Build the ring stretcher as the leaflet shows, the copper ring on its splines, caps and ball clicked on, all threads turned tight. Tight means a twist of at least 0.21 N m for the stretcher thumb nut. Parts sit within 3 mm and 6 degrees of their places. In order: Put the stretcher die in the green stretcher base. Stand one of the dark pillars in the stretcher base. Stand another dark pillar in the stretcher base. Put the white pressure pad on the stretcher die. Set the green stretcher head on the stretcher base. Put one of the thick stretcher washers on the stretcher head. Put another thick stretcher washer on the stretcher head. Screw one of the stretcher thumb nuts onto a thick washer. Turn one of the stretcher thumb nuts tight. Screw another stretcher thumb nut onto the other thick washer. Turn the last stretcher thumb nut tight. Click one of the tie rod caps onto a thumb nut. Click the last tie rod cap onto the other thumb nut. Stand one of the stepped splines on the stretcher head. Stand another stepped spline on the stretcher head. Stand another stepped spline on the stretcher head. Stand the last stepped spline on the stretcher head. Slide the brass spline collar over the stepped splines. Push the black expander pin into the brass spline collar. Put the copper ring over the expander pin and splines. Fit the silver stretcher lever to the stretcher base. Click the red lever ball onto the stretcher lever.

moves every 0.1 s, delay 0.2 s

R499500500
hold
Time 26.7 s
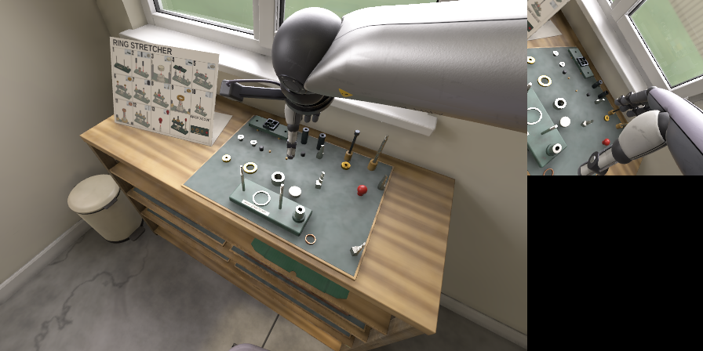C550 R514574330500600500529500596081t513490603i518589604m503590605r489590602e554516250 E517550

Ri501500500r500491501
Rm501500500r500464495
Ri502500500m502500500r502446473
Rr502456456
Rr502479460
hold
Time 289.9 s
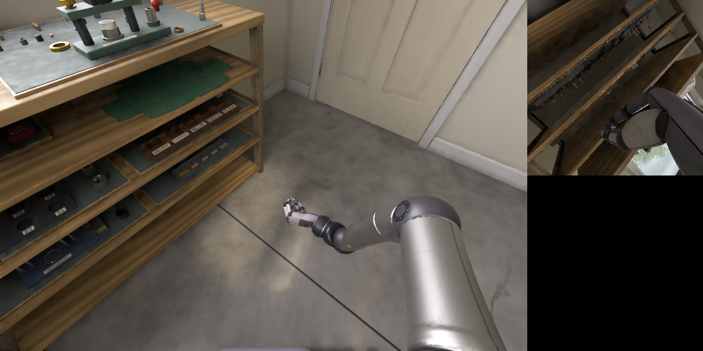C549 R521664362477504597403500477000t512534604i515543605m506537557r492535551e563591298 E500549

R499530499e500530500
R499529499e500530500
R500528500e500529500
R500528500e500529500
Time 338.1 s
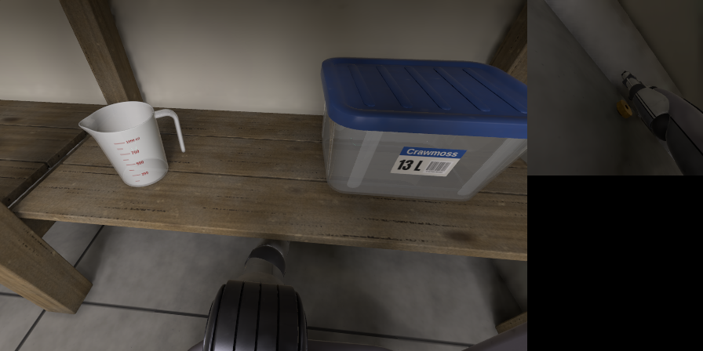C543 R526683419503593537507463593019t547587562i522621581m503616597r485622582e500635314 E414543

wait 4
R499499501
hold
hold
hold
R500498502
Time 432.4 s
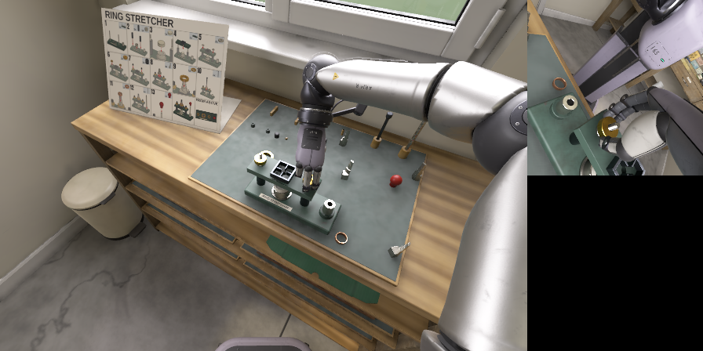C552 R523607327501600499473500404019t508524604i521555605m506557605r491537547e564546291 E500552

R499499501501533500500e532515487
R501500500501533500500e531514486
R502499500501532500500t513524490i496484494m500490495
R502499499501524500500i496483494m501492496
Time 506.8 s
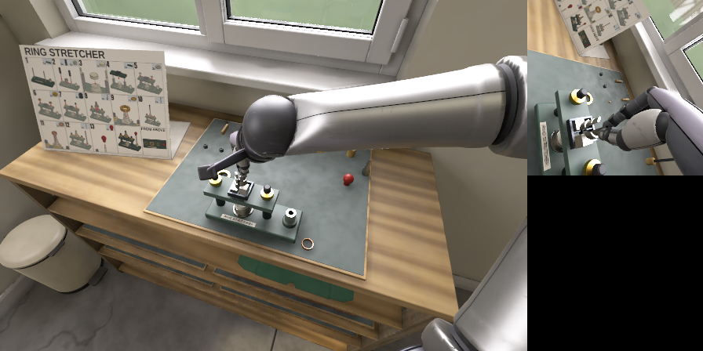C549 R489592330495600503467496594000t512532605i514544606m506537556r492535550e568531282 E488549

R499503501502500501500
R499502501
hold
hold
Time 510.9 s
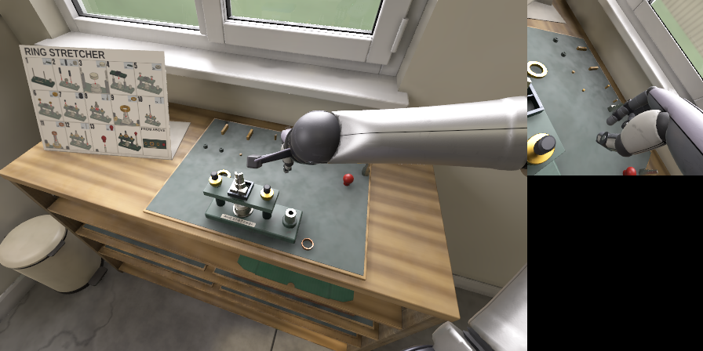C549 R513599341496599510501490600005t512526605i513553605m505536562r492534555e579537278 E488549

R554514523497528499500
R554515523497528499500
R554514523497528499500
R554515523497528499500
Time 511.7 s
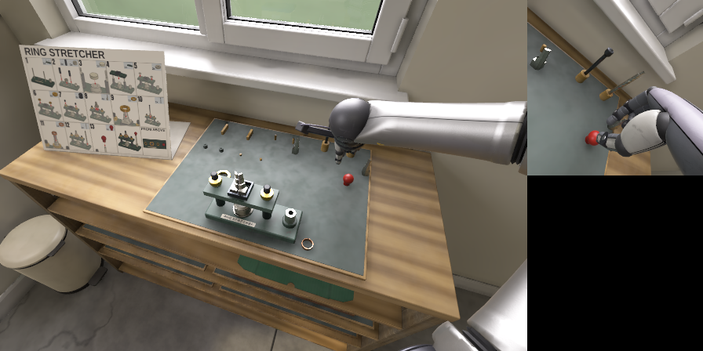C549 R548609356500600503558497581006t512526605i513553605m505537562r492534555e582542280 E488549

R547514519498525500500
R539512516499520500500
R530510512499515500500
R518507507500509500500
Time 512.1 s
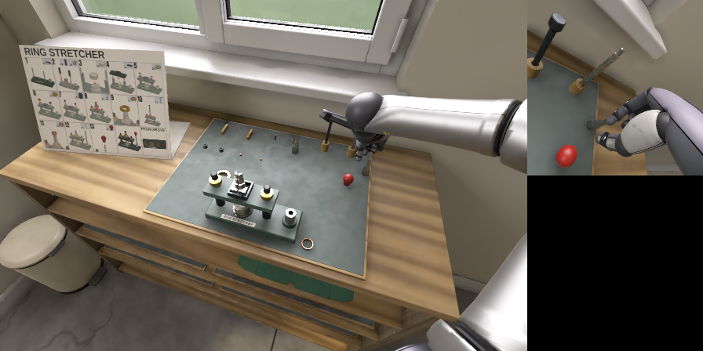C549 R564614362500600501579499561006t512526605i513553605m505537562r492534555e580545284 E488549

R509503503500505500500
hold
R500499500
hold
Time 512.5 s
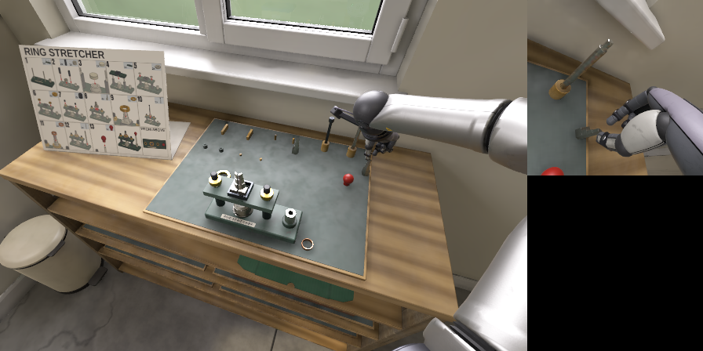C549 R570616365500600500585500552006t512526605i513553605m505537562r492534555e579547286 E488549

hold
R499504499500501500500
R500509499
R500512499
R500512499500501500500
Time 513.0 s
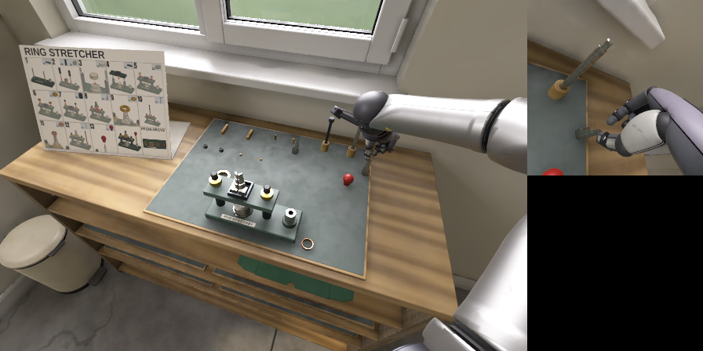C549 R570617365500600500586500552006t512526605i513553605m505537562r492534555e579547287 E488549

R500509499
hold
hold
hold
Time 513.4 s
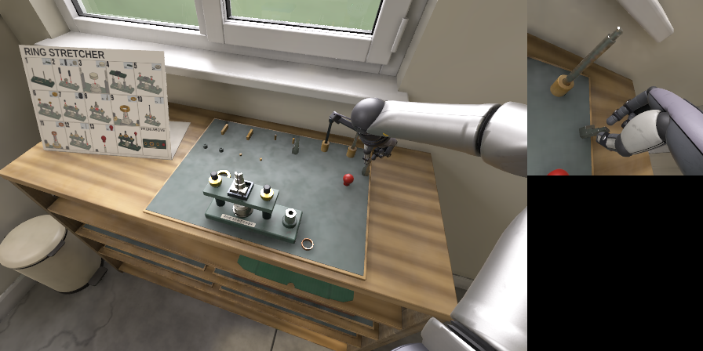C549 R571620365500600500586500551006t512526605i513553605m505537562r492534555e579548288 E488549

R499499499
hold
Rt500505500i500497500
R499500499i500496500
Rt500505500
Rt500505500i500496500
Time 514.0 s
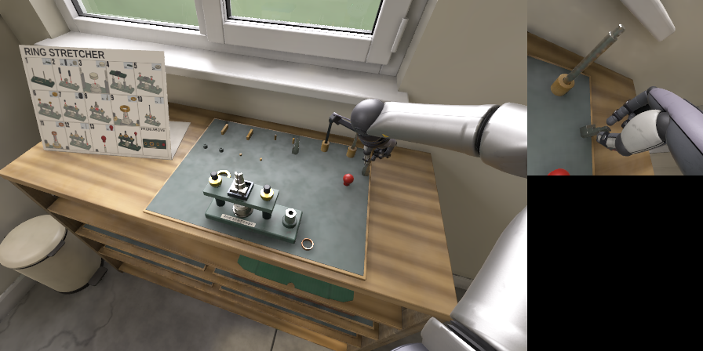C549 R571621365500600500586500551003t512528605i513551605m505537562r492534555e579548288 E488549

Rt500505500i500496500
Rt500505500i500496500
Rt500502499i500498499
Rt501506498i501495498m500500499r500500499
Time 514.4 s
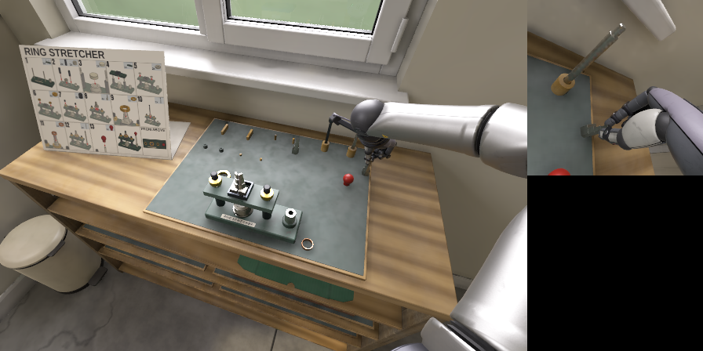C549 R571621365500600500586500551000t512533605i513548606m505537562r492534555e579548288 E488549

Rt501507497i501494498m500500497r500500497
hold
Rm500500497
Ri501494498m500500497r500500498
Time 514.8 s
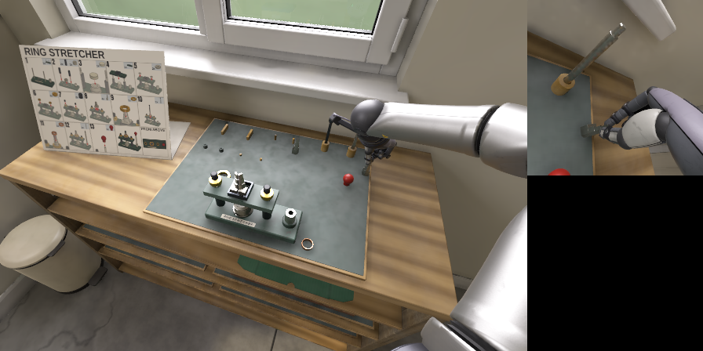C549 R571621365500600500586500551000t513534605i513547605m505537561r492534553e579548288 E488549

R499497499
R498488499
R496476498m500500498r500501499
R489463495500501500500
R480454492
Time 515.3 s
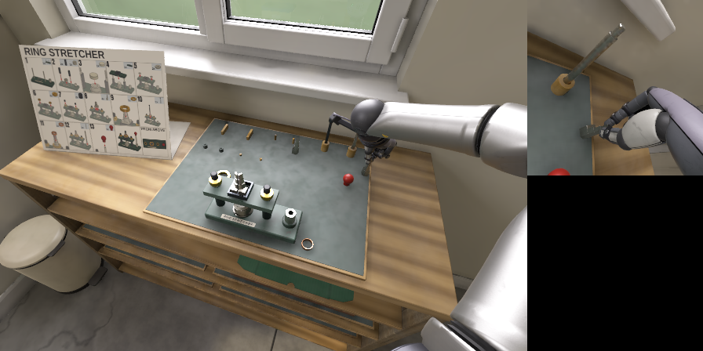C549 R571620365500600500586500551000t513534604i514547605m505537557r492534551e579548288 E488549

R468451487500502500500
R457452483500503500500
R448458479500504500500
R441464477499504500500
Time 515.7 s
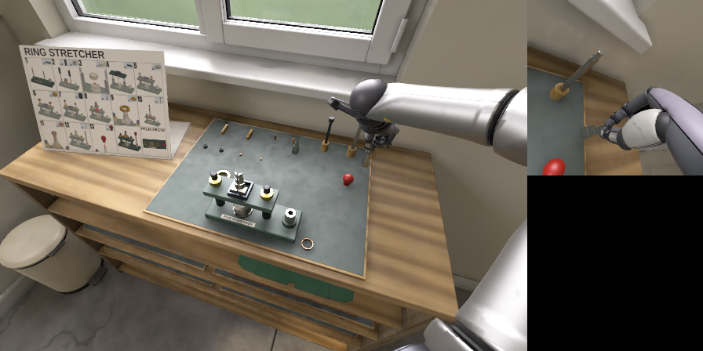C549 R566608363500600500587500550000t513534604i514547605m506537556r492535550e577543285 E488549

R437471475499505500500
R434477474499505500500
R432482473499505500500
R431486473500505500500
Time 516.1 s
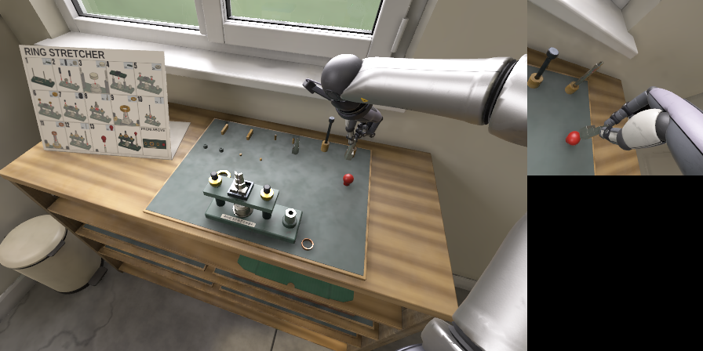C549 R549596357500600500589500546000t513534604i514547605m506537556r492535550e570535285 E488549

R431490473499505500500
R431493473499505500500
R431495473499505500500
R431498473500505501500
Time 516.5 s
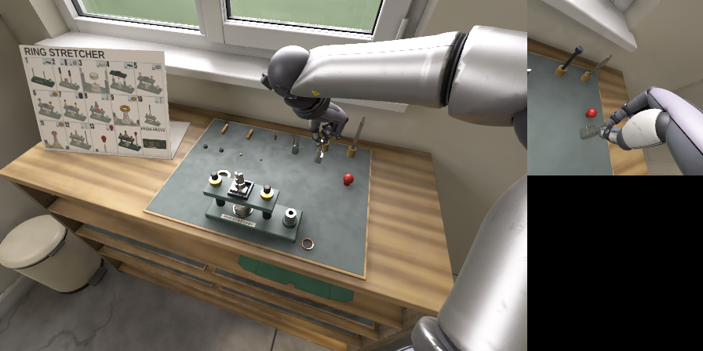C549 R527591349500600500591500541000t513534604i514547605m506537556r492535550e558530286 E488549

R433500474500504501500
R438502476500504501500
R449504479
R461504484499503500500
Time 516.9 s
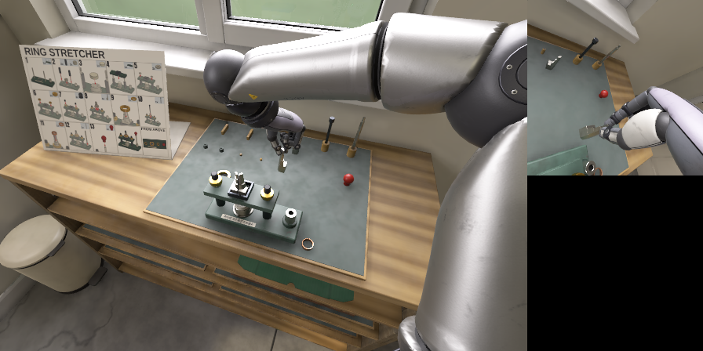C549 R506590341499600500593501536000t513534604i514547605m506537556r492535550e543527289 E488549

R476503490
R487501495500501500500
hold
hold
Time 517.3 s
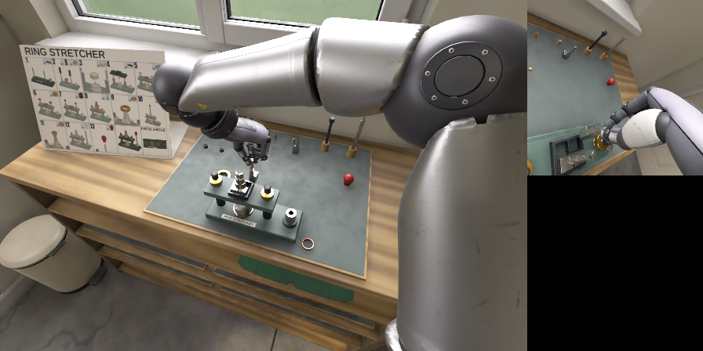C549 R492592335499600499594501533000t513534604i514547605m506537556r492535550e532528290 E488549

R500500499
hold
hold
R499499499499499500500
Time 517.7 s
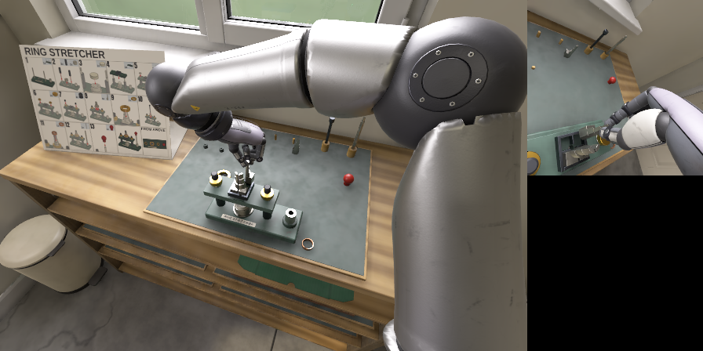C549 R491592335499600499594501533000t513534604i514547605m506537556r492535550e531528290 E488549

R497499498499497500500
R496499498499496500500
R496500498499495499500
R496501498499495499500
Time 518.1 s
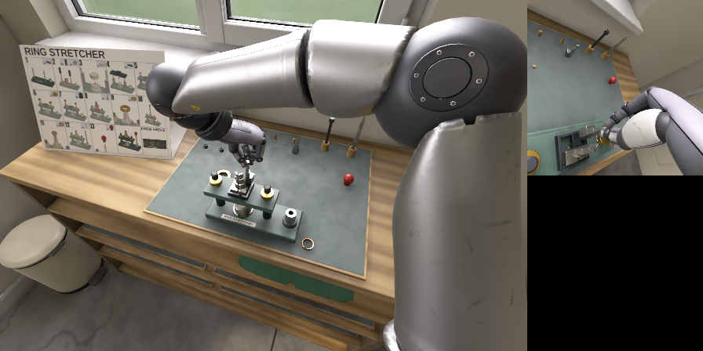C549 R491592335499600498594501534000t513534604i514547605m506537556r492535550e531528290 E488549

R497503498499496499500
R498503498
hold
hold
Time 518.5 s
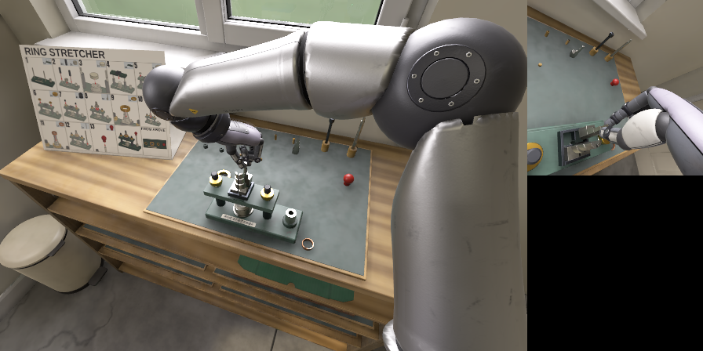C549 R490593334500600497592501539000t513534604i514547605m506537556r492535550e531529290 E488549

hold
R499499499
R499500499
R499501499
R499503499
R499505499
R499505499
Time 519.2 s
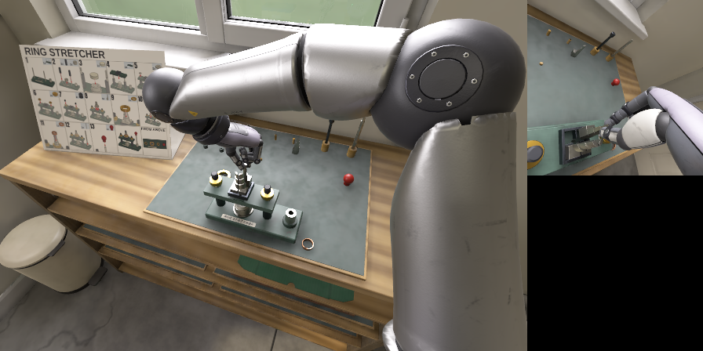C549 R489593334500600497592501539000t513534604i514547605m506537556r492535550e531529290 E488549

hold
hold
hold
R500500499
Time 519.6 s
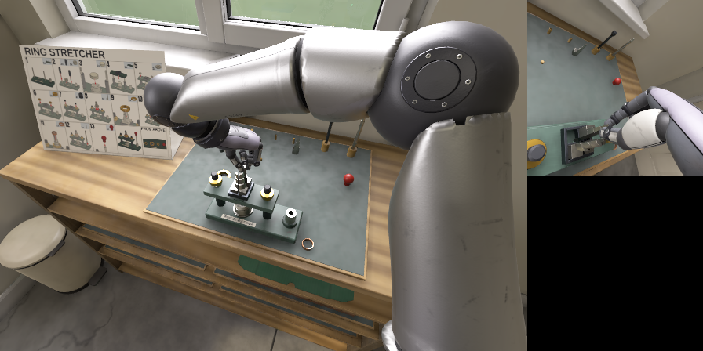C549 R489595334500600497592501539000t513534604i514547605m506537556r492535550e530529291 E488549

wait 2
R499502499499500500500t501504499i501495498r500500499
R499505499t500501500i500498500r500500499
R499505499t500499500i500501500r500500501
R499504499t500498500i500502500r500500501
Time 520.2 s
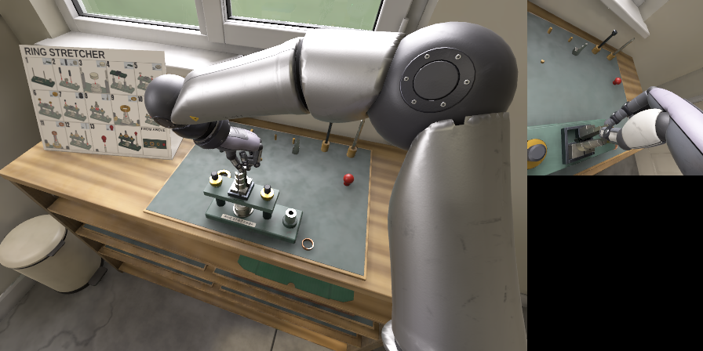C549 R489595334500600497592501539000t513534605i514547605m506537556r492535550e530529291 E488549

Rt500497500i500503500
R499499499t500496500i499505500
R500491499t500494500i499503500m500499502r500499502
R500483500t500494500m500500504r500499503
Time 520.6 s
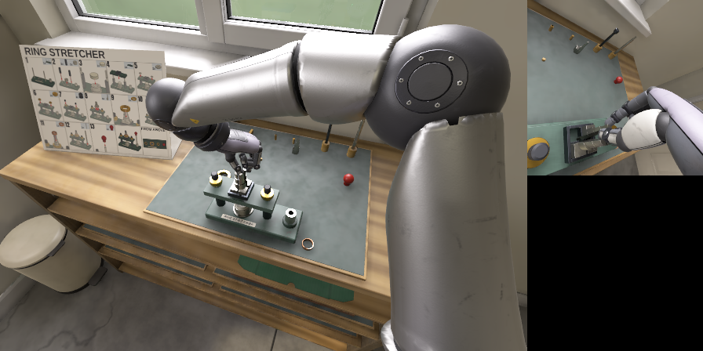C549 R489597334500600496592501539000t513531605i514549606m506537556r492535550e530530291 E488549

R502483503500497500500t500497500m500500504r500499504
R504488506500494500500m500500504
R509497514501489500500m500500502r500500502
R514504522501484500500t500501500m500500502
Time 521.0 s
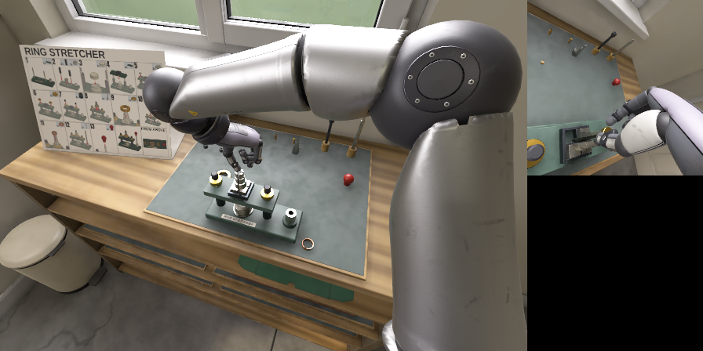C549 R490593335500600496591501541006t512526605i513552606m506537559r492534554e531529291 E488549

R520509530501477500500
R525513537501472500500
R527515541501469500500
R529517543501467500500
